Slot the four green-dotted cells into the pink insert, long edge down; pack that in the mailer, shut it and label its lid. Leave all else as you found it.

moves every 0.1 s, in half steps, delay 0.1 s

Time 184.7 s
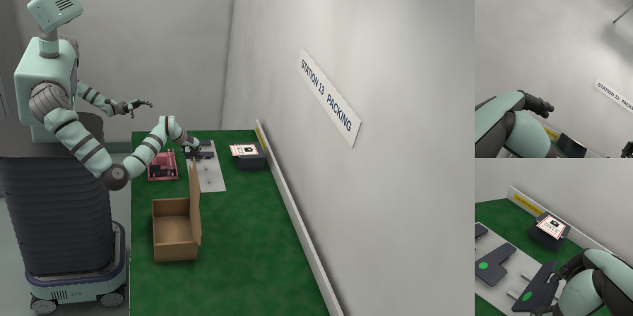C536 R482751594496597525599500517024t513513605i512563605m506537557e424724515 L416756676558496418427542446081t513510603i518411604m503411605e314732706

hold
Rt499506499
hold
hold
R489496498504500501500
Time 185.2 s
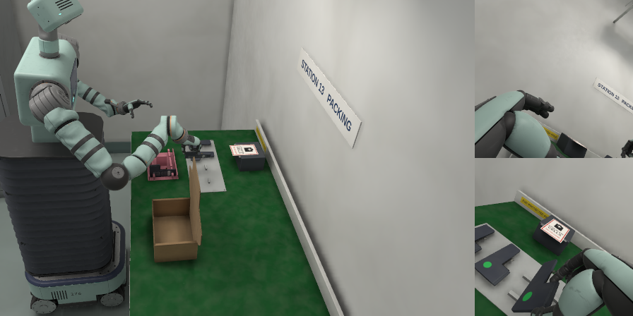C536 R482750594494597525597500522024t512513605i512563605m506537557e425723514 L416756676558496418427542446081t513510603i518411604m503411605e314732706

R477496498509500502500
R463496497513500502500
R451498497513500502500
R445496502498500500500
R449492508481498497500
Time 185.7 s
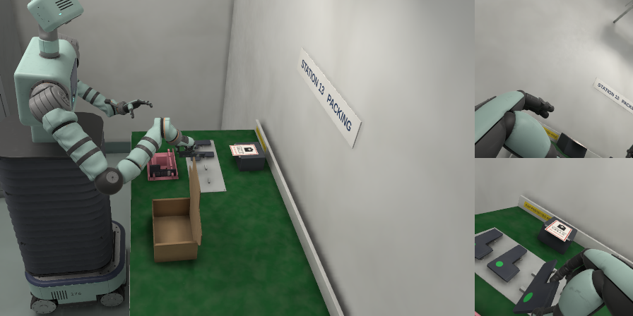C536 R475750594493594533597500522024t512513605i512563605m506537557e420725510 L416756676558496418427542446081t513510603i518411604m503411605e314732706

R459492510470498493500
R467492510468500492500
R471492510466500492500
R471494510466500492500
R467498506466500494500
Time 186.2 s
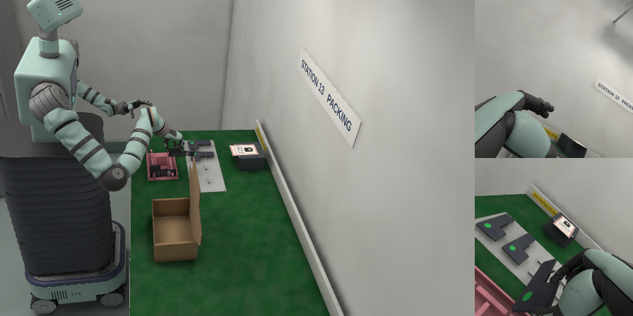C536 R464749596498600508597500523024t512513605i512563605m506537557e424725517 L416756676558496418427542446081t513510603i518411604m503411605e314732706

R462502503468500494500
R457510500472500493500
R452518495478500494500
R449524491483500497500
R453524489487500498500
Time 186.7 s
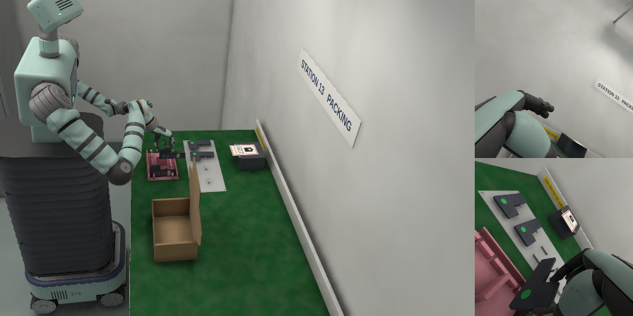C536 R454751596505598481597500523024t512513605i512563605m506537557e425729527 L416756676558496418427542446081t513510603i518411604m503411605e314732706

R464518491491500498500
R474512493
R485506495498500500500
hold
hold
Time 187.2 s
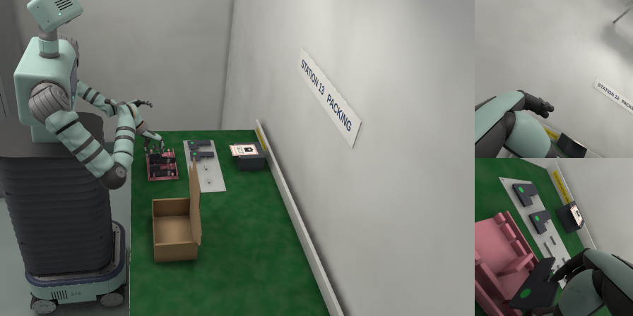C536 R445756594506596474597500523024t512513605i512563605m506537557e419734528 L416756676558496418427542446081t513510603i518411604m503411605e314732706

hold
R498500498500500498500t501508499i501493499m500500499e506494499
R497504496497502496500t501509499i501492499m500500498
R497508496495502495500i501491499
R498508498495502497500t502509499m500500498
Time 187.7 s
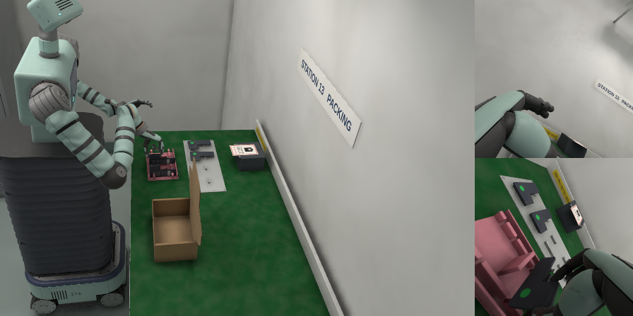C536 R445757594507596473597499522024t512514605i512563605m506537556e420734528 L416756676558496418427542446081t513510603i518411604m503411605e314732706

R498508498497502496500m500501498
R498508498497502496500
R498508498495500497500
R496508501493500497500
R497508505492500500500
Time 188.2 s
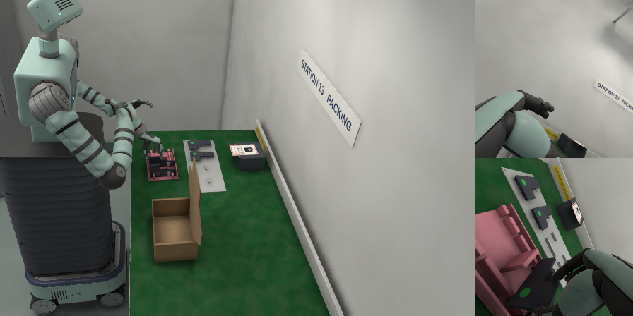C536 R445760593510594469598497521024t513514605i512563605m506538553e419735529 L416756676558496418427542446081t513510603i518411604m503411605e314732706

R497508505492500500500
R498508502492500500500
R498508502490500500500
R496508503492500500500
R496508501
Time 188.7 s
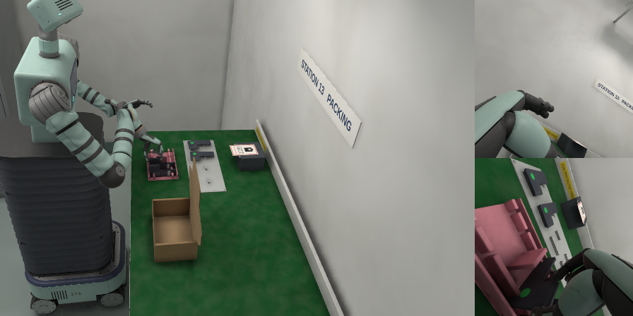C536 R445763595510591460598498521024t513514605i512563605m506538553e417738534 L416756676558496418427542446081t513510603i518411604m503411605e314732706

R500508498
R500506498
R500502498500500502500
hold
R498500498500500500500
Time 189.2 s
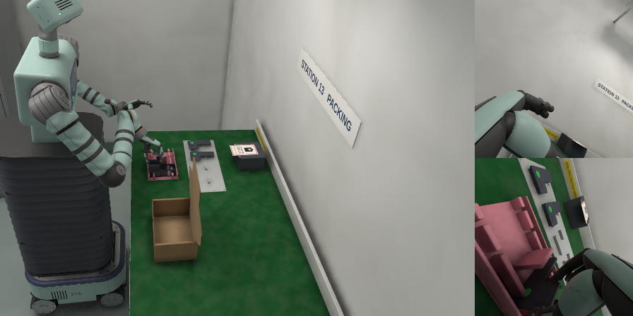C536 R444765595510591459598499521024t513514605i512563605m506538553e417738534 L416756676558496418427542446081t513510603i518411604m503411605e314732706

Rt500509499
hold
Rt500506499i501495499
Rt500501500i500499500
Rt500499500i500501500
Rt501498500i500501500
Rt501498500i500502500
Rt500497500i500502500
Rt500493500i500508500m500499503
Rt500495500i500507500m500500505
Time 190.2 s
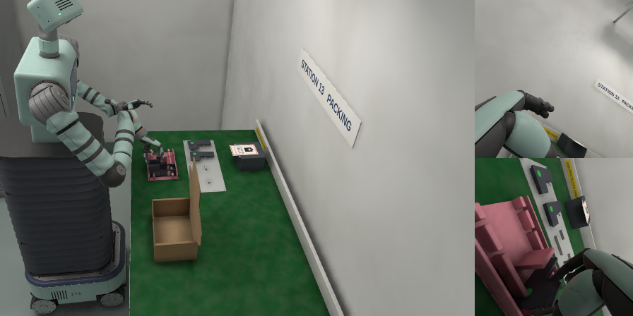C536 R444766595510591459598499521028t513511605i512566605m506538553e417738534 L416756676558496418427542446081t513510603i518411604m503411605e314732706

Rm500500505
Rm500500505
R500492498m500499504e502498502
R500480498m500499504e495504505
R500462500e478518514
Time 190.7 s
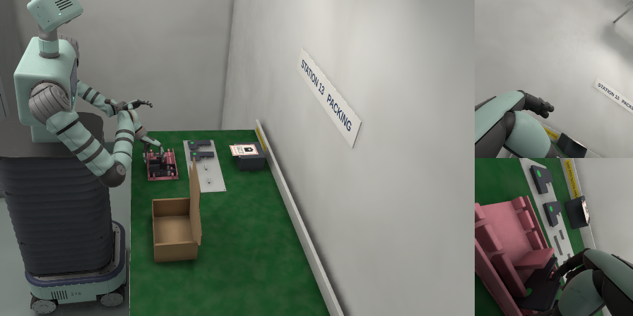C536 R444765595510591459598499521036t512507605i512572605m506537560e417737534 L416756676558496418427542446081t513510603i518411604m503411605e314732706

R503442504504500499500e444544535
R515442505509500502500e443542541
R538464509521502504500e503498507
R560486517531502504500
R571498519536502505500
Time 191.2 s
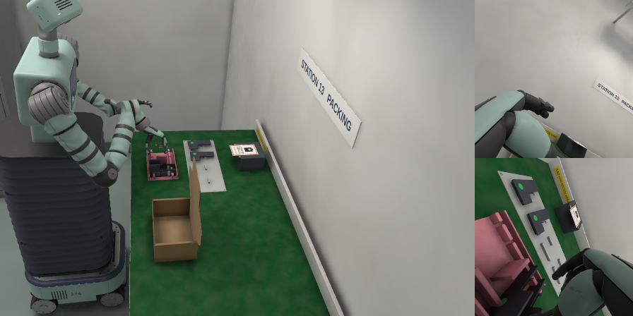C536 R449754597508594467598499521036t512506605i512572605m506537562e410743540 L416756676558496418427542446081t513510603i518411604m503411605e314732706

R573502519538502507500
R571502519538502507500
R569502521538502507500
R569504521538502507500
R569506521540502507500e515482485
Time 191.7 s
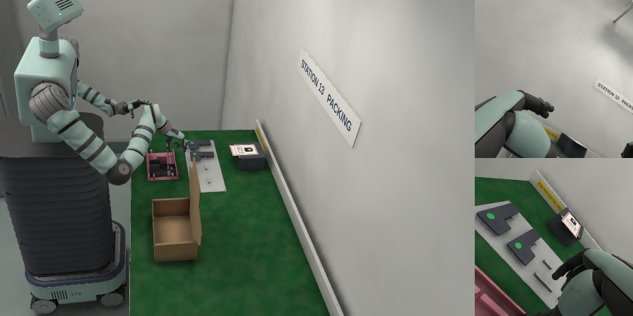C536 R468755604500600500598500518036t513506605i512572605m506537562e424731531 L416756676558496418427542446081t513510603i518411604m503411605e314732706

R570510523540502505500e511486494
R563522523535502503500
R543538524525502503500
R523546524517502503500
R507540517
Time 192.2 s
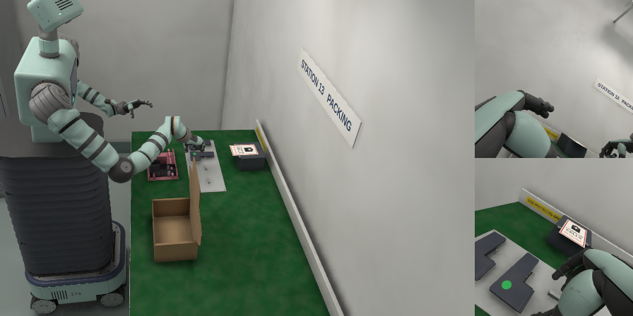C536 R485761612494595530599501516036t513506605i512572605m506537562e426729532 L416756676558496418427542446081t513510603i518411604m503411605e314732706

R500528508
R496512503
hold
hold
R498504502
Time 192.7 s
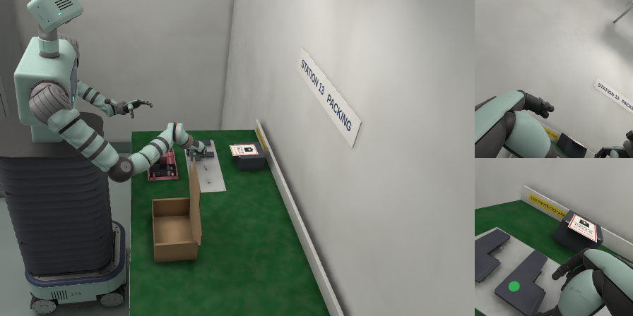C536 R486768615494594533599500516036t513506605i512572605m506537562e425731534 L416756676558496418427542446081t513510603i518411604m503411605e314732706

R499510504
R499518506502500500500
R498524509
R498522509
R499514504500500498500
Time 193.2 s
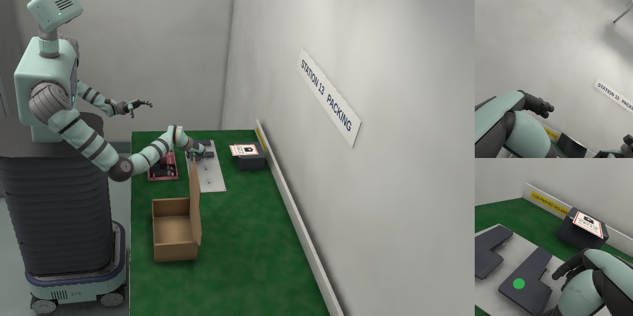C536 R486772617494594534599500516036t513506605i512572605m506537562e424732536 L416756676558496418427542446081t513510603i518411604m503411605e314732706

R498504502
hold
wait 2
Rt500505500i500495500
hold
Ri501495500
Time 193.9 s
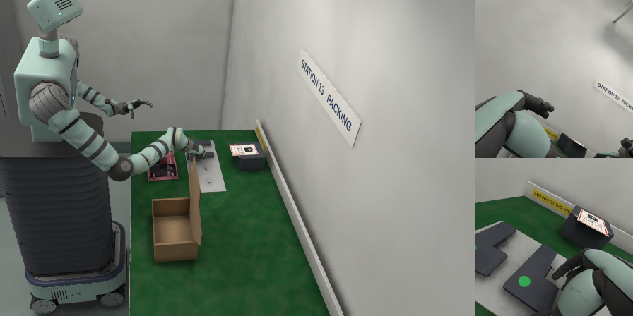C536 R486775618495594534599500516035t513507605i512572605m506537562e423733537 L416756676558496418427542446081t513510603i518411604m503411605e314732706

Rt500504500i501495500
Rt500504500i500495500
Ri500495500
Rt500504500i500495500
Rt500502500i500498500
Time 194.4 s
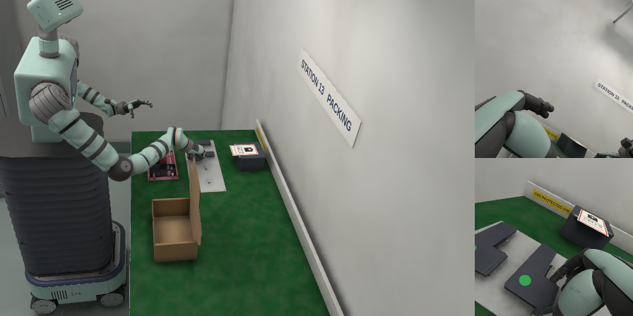C536 R486775618495594534599500516025t513513605i512564605m506537562e423733537 L416756676558496418427542446081t513510603i518411604m503411605e314732706

Rt501506499i501494499m500500498
Rm500500497
Rt500508499i501493499
Rm500500497
Rm500500497
hold
Rm500500497
R500490498
R500478498t500506499i500494499
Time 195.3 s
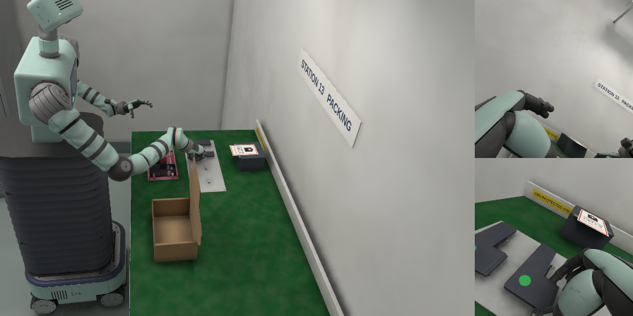C536 R486775618495594534599500516024t512514604i513563605m506537557e423733537 L416756676558496418427542446081t513510603i518411604m503411605e314732706

R498462498t501506499
R498448498
R497440496504500501500t501505500e514484487
R493434495509500502500i501495500
R480430494511500502500m500500501
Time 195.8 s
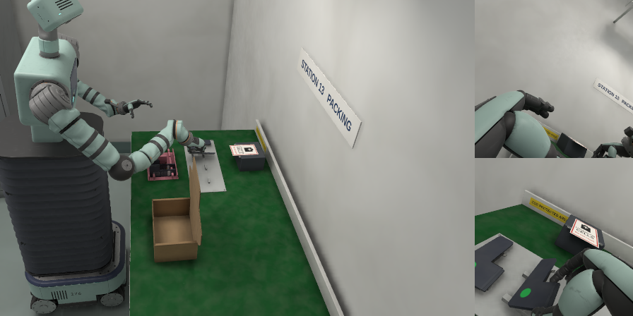C536 R486764618495594535599500516024t513513604i512563605m506537555e425730536 L416756676558496418427542446081t513510603i518411604m503411605e314732706

R466430490515500503500
R451444491504498501500
R442462493483496497500
R438478497471496495500t500505499
R445488500464498495500
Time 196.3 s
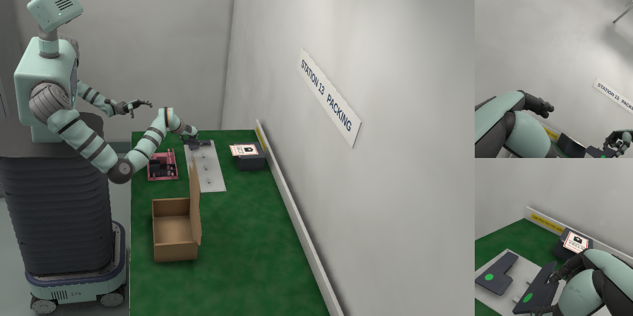C536 R476749616494593537599500517024t513513605i513563606m506537556e425729531 L416755676558496418427542446081t513510603i518411604m503411605e314732706

R449494500462498493500
R451496499462496493500
R447498498462496495500
R444502496462498493500e496508544
R442508495466498492500
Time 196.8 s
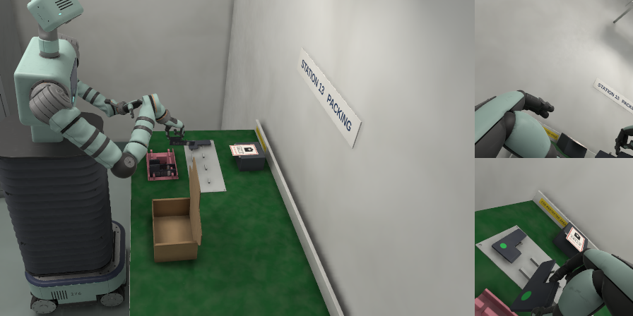C536 R462748615499600503598500520024t513514604i513563606m506537556e426730539 L416756676558496418427542446081t513510603i518411604m503411605e314732706

R440516493471498495500
R439522491477498496500
R443526490481498497500
R451526489487498498500
R462520491491500498500
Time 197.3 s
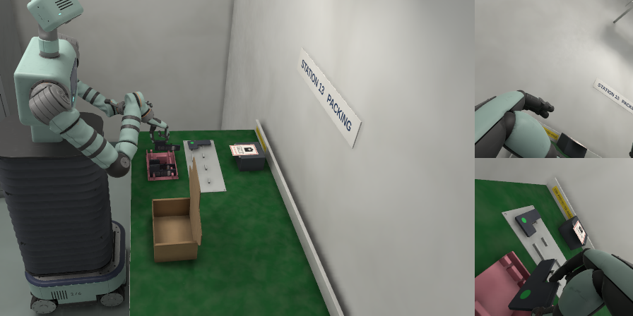C536 R446753612505598478598500521024t513514604i513563606m506537556e417738548 L416756676558496418427542446081t513510603i518411604m503411605e314732706

R477512494494500499500
hold
hold
hold
R497498496500500498500t501508499i501492498
